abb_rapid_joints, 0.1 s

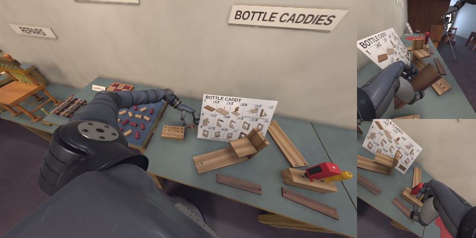R joints 54 87 -55 116 88 -53 0, 470 -361 314, 0 0 -100, 88 48 0, 7, tips 17 31 106, 18 63 108, 7 44 74, -10 40 66, -21 39 59. L joints 42 60 -63 78 137 -62 -48, 467 257 166, -40 -55 -73, -69 70 -15, 39, tips 15 -20 124, 22 -74 125, 4 -74 125, -13 -73 122, -28 -70 109. Torso joints 820. Base. Head 40 51. Camera 109 49 726, 48 41 -77, 64 -77 0
T_ROB_R: MoveAbsJ [54.1,87.3,-55.2,116.2,88.3,-52.8,-0.4], vmax, fine, tool0;
T_ROB_R: g_MoveTo 7.4;
T_ROB_R: Set_thumb [17.4,31.0,106.4];
T_ROB_R: Set_index [17.9,63.0,107.6];
T_ROB_R: Set_middle [6.5,43.8,74.2];
T_ROB_R: Set_ring [-9.8,40.0,66.2];
T_ROB_R: Set_little [-21.5,39.2,59.3];
T_ROB_L: MoveAbsJ [42.3,60.4,-63.1,77.9,137.5,-61.7,-48.2], vmax, fine, tool0;
T_ROB_L: g_MoveTo 38.9;
T_ROB_L: Set_thumb [15.2,-19.6,124.1];
T_ROB_L: Set_index [21.5,-73.5,125.3];
T_ROB_L: Set_middle [4.3,-73.5,125.0];
T_ROB_L: Set_ring [-12.7,-73.0,121.6];
T_ROB_L: Set_little [-27.9,-70.2,109.0];
Set_torso [820.5];
Set_base [0.0,0.0,0.0];
Set_head [40.1,50.8];

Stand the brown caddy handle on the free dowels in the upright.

T_ROB_R: MoveAbsJ [54.2,87.4,-55.2,116.2,88.4,-52.8,-0.4], vmax, fine, tool0;
T_ROB_R: g_MoveTo 7.9;
T_ROB_R: Set_thumb [17.3,30.7,106.6];
T_ROB_R: Set_index [17.9,62.0,107.5];
T_ROB_R: Set_middle [5.7,43.8,73.8];
T_ROB_R: Set_ring [-9.8,40.0,65.9];
T_ROB_R: Set_little [-21.1,39.2,59.1];
T_ROB_L: MoveAbsJ [41.4,61.0,-65.0,83.3,142.2,-59.8,-42.2], vmax, fine, tool0;
T_ROB_L: g_MoveTo 24.0;
T_ROB_L: Set_thumb [15.7,-54.3,112.2];
T_ROB_L: Set_index [20.9,-53.8,120.3];
T_ROB_L: Set_middle [3.9,-62.4,121.6];
T_ROB_L: Set_ring [-12.3,-66.3,119.9];
T_ROB_L: Set_little [-27.9,-70.1,108.9];
Set_head [39.9,50.8];
